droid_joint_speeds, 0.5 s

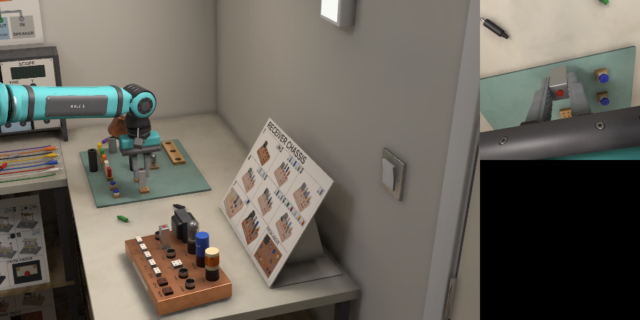R joints 46 -1 102 0 78 -71, 469 -421 94, 1 0 -100, -43 90 0, 21. Base. Camera -1236 -870 948, 90 8 -42, 9 -100 0

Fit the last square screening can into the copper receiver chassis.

[0.39, -0.14, 0.06, -0.01, 0.08, -0.42, 1.00, 0.000, 0.000, 0.000]
